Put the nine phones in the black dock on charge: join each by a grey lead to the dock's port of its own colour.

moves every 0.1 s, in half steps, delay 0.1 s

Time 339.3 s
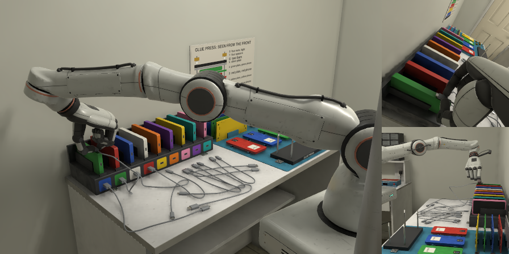C519 R428610505493599516577495564000t524551654i526579657m509563589r485560580l469559573e510551442

R504502500t501504499i501496498
Rt501503499i500497499m500500501r500500501
R504504498t501502499i500498499m500499503r500499502l501499502
Rt501502500m500499504r500499503l501499503
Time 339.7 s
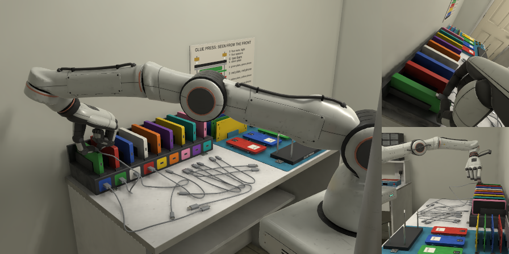C519 R428610505493598516577495564000t524551654i526579657m509563590r486561580l469559573e510551443

R504506498t501501500m500499505r500499504l501498504
Ri500499500m500500505r500499504l501499503
R504508498m500500504r500499504l501499503
Rm500500503
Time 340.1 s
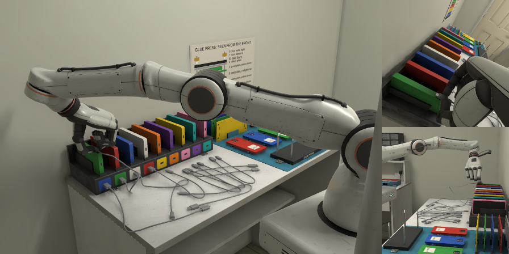C519 R428610505492598516577496564000t524551654i526580657m509562596r486559585l469557577e510550442

Rm500500503r500499502l501499502
Rr500499502
Rm500500502l500500502
hold
Rr500500501
R504498500500500500500m500500501
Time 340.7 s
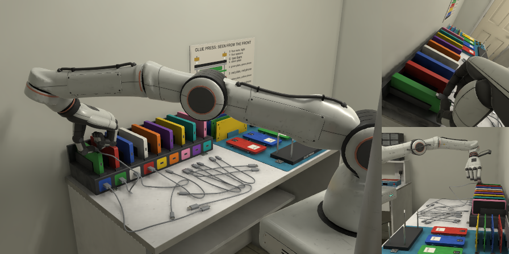C519 R428610505492598516577496564000t524551653i526580657m509562599r486558589l469556581e510550442

hold
hold
hold
R504498498
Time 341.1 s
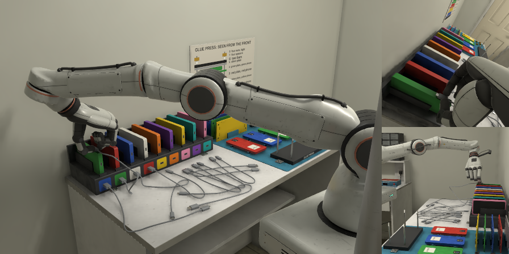C519 R428610505493598516577496564000t524551654i526580657m509562600r486558589l469556581e510550443

hold
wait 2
Rt500501500
R504502500i500499500
R504508498t500499500i500501500
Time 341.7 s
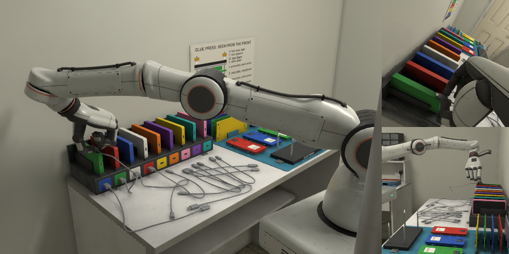C519 R428610505493598516577496564000t524551654i526580657m509562600r486558589l469556581e511550442

R504510498
Rt500497501i500502500
hold
R502508500
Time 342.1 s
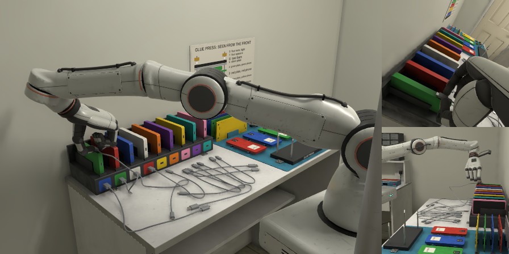C519 R428611505492598516577496564000t525551652i526582658m509562600r486558589l469556581e511549442

hold
R504508498t500496503
hold
R504510500t500495504
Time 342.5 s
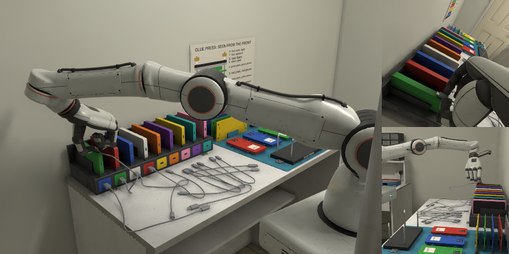C519 R428611505492598516577496564000t525551652i526583658m509562600r486558589l469556581e510550442

Rt499495504
Rt499494505
hold
Rt499493505
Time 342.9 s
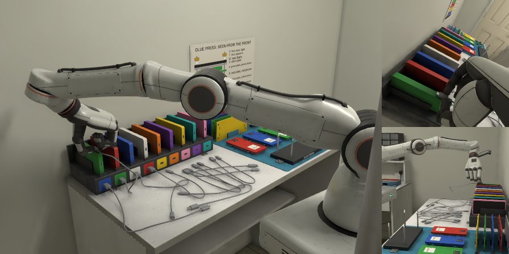C519 R428611505492598516577496564000t524551652i526583658m509562600r486558589l469556581e511550442

R504510498
Rt499492506
R504508498
R504504498t499492506
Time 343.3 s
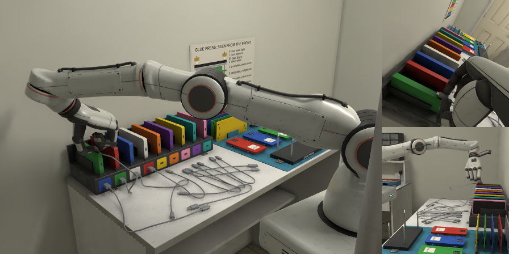C519 R428610505492598516577496564001t524550653i526583658m509562600r486558589l469556581e511549442

R502504498
R502502498
hold
R502500498t501502499i500501499m500500501r500500501l500500501
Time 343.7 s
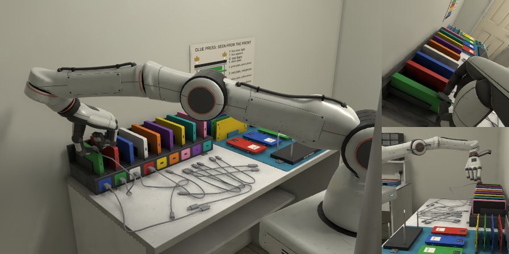C519 R428611505493599515577496564008t523543658i526583658m509562600r486558589l469556581e510550442

R502496498t501507497m500500503r500500503l500500502
R502498498
R504500500m499500503r500500503l501500502
R504500500m499500503r500499502
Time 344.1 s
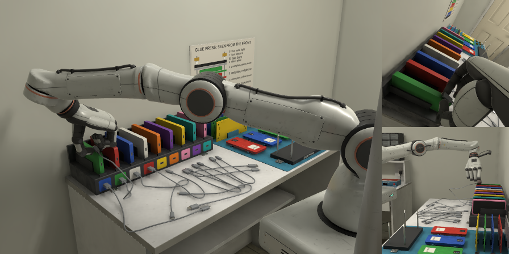C519 R427611505493598516577495564003t524549655i526584657m509562603r486558592l469556583e510551442

R504500500t500501499i500499500l501499501
Rl500499501
R504498498
hold
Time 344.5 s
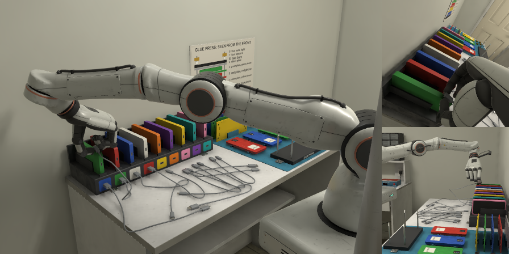C519 R427611505493598516577495564001t524550654i526584657m509561605r486557594l470555584e510551442

hold
hold
Rt500499500i499500500
R504496498t500497500i499502499
R504494498500502500500
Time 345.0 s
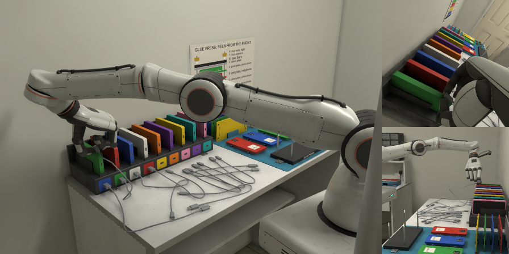C519 R427611505493598516577495564002t524550654i525584657m509561605r486557594l469555584e510551442

R506492496502504502500i500502500
R509494493506506504500
R511494489509508507500
R511498487509510507500
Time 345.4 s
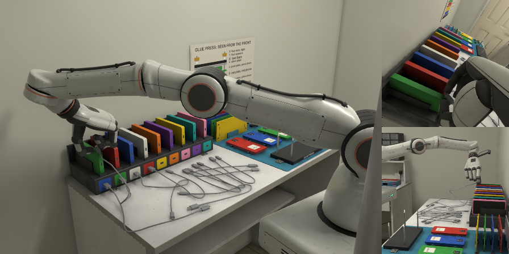C519 R428610504491598519579495561005t524548654i525586657m509562606r486557594l469555584e511548442

R509498491506506504500
hold
hold
hold
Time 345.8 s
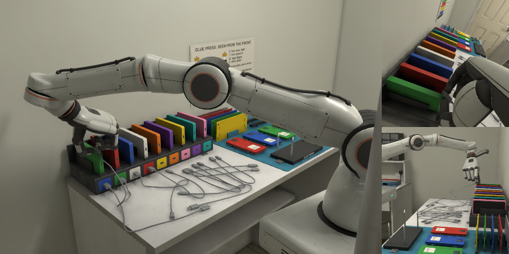C519 R429610503489597523581495558005t524548654i525586657m509562606r486557594l469555584e512543440

hold
hold
hold
hold
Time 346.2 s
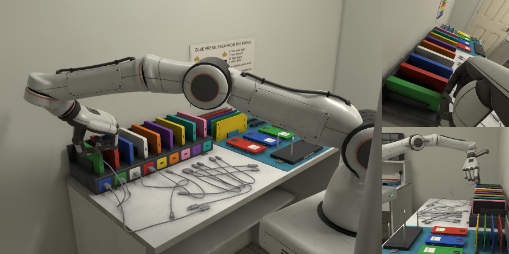C519 R429610503489597523581495558005t524548654i525586657m509562606r486557594l469555584e512543440

hold
hold
hold
hold
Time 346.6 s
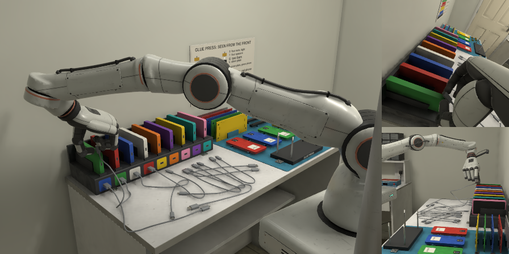C519 R429610503489597523581495558005t524548654i525586657m509562606r486557594l469555584e512543440

hold
hold
hold
hold
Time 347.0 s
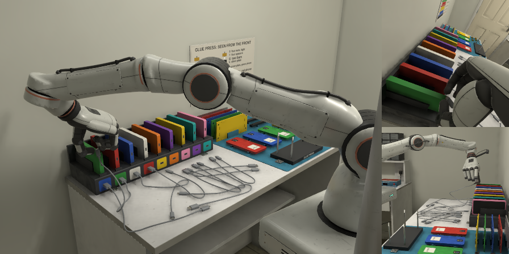C519 R429610503489597523581495558005t524548654i525586657m509562606r486557594l469555584e512543440

hold
hold
hold
hold
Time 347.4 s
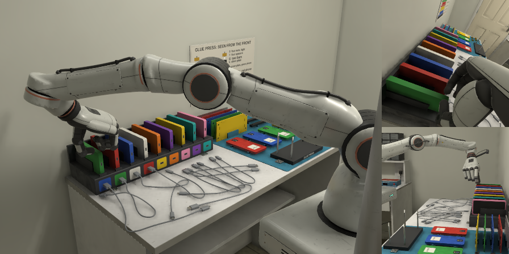C519 R429610503489597523581495558005t524548654i525586657m509562606r486557594l469555584e512543440

hold
hold
hold
hold
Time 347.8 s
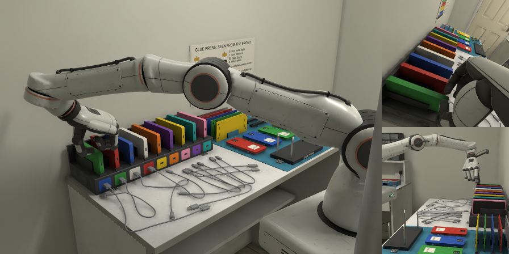C519 R429610503489597523581495558005t524548654i525586657m509562606r486557594l469555584e512543440

R513486485500496500500t500498500i499501500
R524478472498490498500
R537490467498484496500
R547518468499480492500i500501500
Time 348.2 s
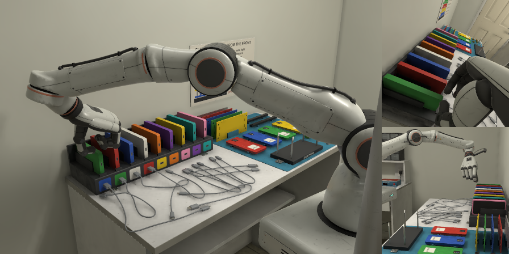C519 R432608499489597521578495562007t524546654i525587657m509562606r486557594l469555584e515535438

R553534466498478494500
R557536462498476496500
R562540459496474498500
R560550459496470500500
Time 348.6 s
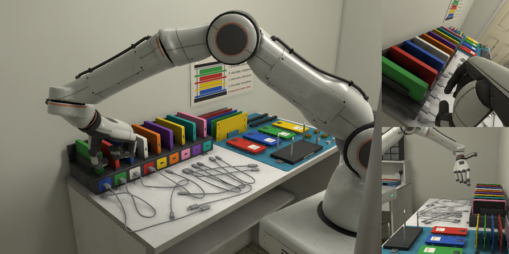C519 R442615492489598519566493575008t524546654i525588657m509562606r486557594l469555584e524518434

R557556464496468502500
R546556476496468506500
R534550483495470508500
R521538490495474508500
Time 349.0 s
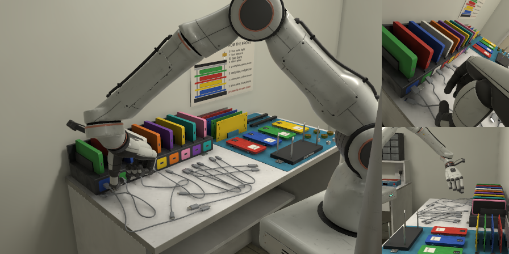C519 R452628485482598513546497589008t524546654i525588657m509562606r486557594l469555584e534507430

R510524495498482506500
R506510498498490504500
hold
hold
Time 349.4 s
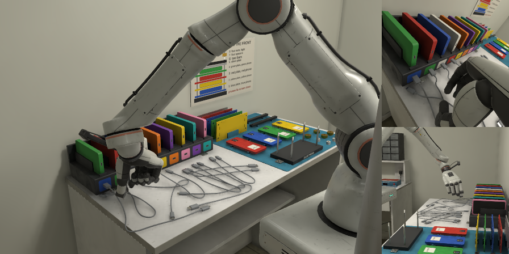C519 R454633483477597508535500594008t524546654i525588657m509562606r486557594l469555584e538503430

R502498500
R498502502
R485510507500492498500
R477518512500484498500
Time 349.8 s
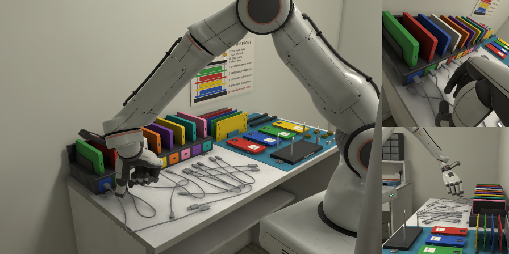C519 R453633484477597508534500594008t524546654i525588657m509562606r486557594l469555584e537504431

R479522510500486500500
R488520505500492500500
R496514502
R502508502
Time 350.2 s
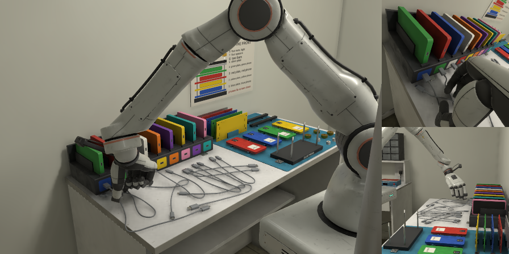C519 R449638485478597506526500597008t524546654i525588657m509562606r486557594l469555584e534507432

hold
hold
hold
Rt500504500i500496500
Rt500505500i500495500
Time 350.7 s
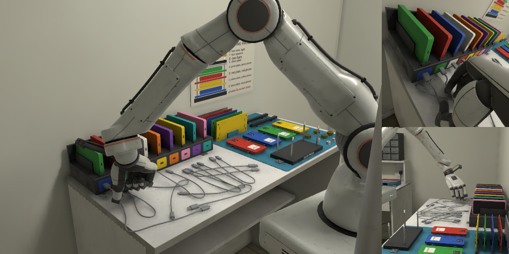C519 R449639485478597506526500597008t524546654i525587657m509562606r486557594l469555584e533507432

Rt500505500i500495500
Ri501494499
Rt500502500i501494499
Rt500503500i501495500
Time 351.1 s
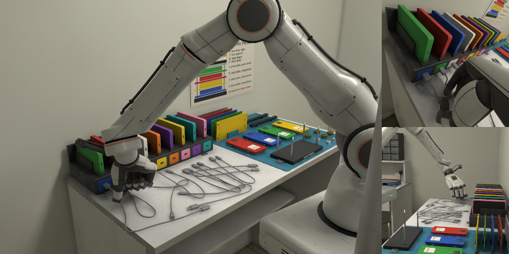C519 R449639485478597506526500597000t524551654i526581657m509561605r486557594l469555584e533507432

Rt500503500i500495500
Rt500504500i500495500
Rt500504500i500495499
Rt500504500i501495499
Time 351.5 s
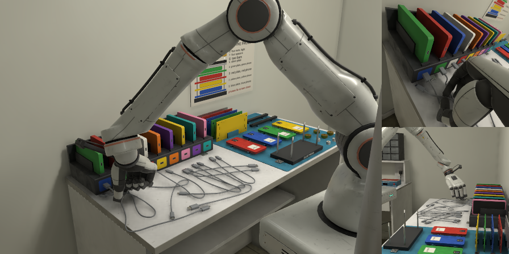C519 R449639485478597506526500597000t524554655i526577657m509561605r486557594l469555584e533507432

Rt500505500i501494499
Rt500500499i500498499
Rt500505497i501494497m500501499r500500499l501500499
Rt501510495i502490494m500500496r500500496l501501496
